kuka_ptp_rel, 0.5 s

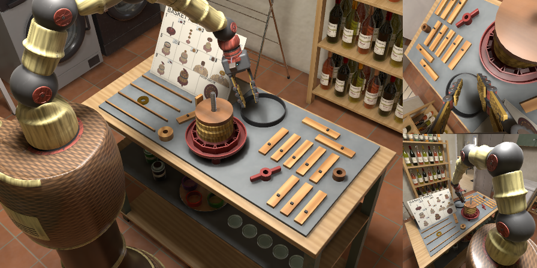R joints 26 32 50 56 -34 43 -28, 598 -392 135, -10 -38 -92, -48 83 -29, 39. Torso joints 410. Base. Camera -622 -974 1315, 59 39 -71, 49 -87 -7

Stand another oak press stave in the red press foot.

PTP_REL {A1 16.66, A2 -2.18, A3 2.04, A4 4.91, A5 45.66, A6 -19.02, A7 -29.14}
